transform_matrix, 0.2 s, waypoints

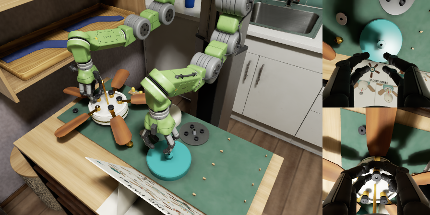R 597 -72 109, 0 0 -100, -85 -53 0, 0, tips 18 -8 142, 18 2 140, -18 17 146, -18 -17 145. L 535 348 139, 0 0 -100, -50 87 0, 31, tips 19 23 146, 18 -24 147, -18 -23 146, -18 24 147. Base. Camera 812 760 786, -41 -59 -69, -81 59 -3
right matrix: 0.532 -0.847 0.004 0.597 -0.847 -0.532 0.001 -0.072 0.001 -0.004 -1.000 0.109; gripper: 0.000; thumb: 0.018 -0.008 0.142; index: 0.018 0.002 0.140; middle: -0.018 0.017 0.146; ring: -0.018 -0.017 0.145
left matrix: -0.866 -0.500 0.001 0.535 -0.500 0.866 0.002 0.348 -0.002 0.002 -1.000 0.139; gripper: 0.031; thumb: 0.019 0.023 0.146; index: 0.018 -0.024 0.147; middle: -0.018 -0.023 0.146; ring: -0.018 0.024 0.147
base: 0.000 0.000 0.000

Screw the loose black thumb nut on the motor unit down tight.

right matrix: 0.046 -0.999 0.003 0.588 -0.999 -0.046 -0.001 -0.074 0.002 -0.003 -1.000 0.109; gripper: 0.016; thumb: 0.018 -0.016 0.146; index: 0.018 0.017 0.146; middle: -0.018 0.016 0.147; ring: -0.018 -0.016 0.147
left matrix: -0.866 -0.500 0.001 0.535 -0.500 0.866 0.003 0.348 -0.003 0.002 -1.000 0.139; index: 0.018 -0.023 0.147; ring: -0.018 0.024 0.146
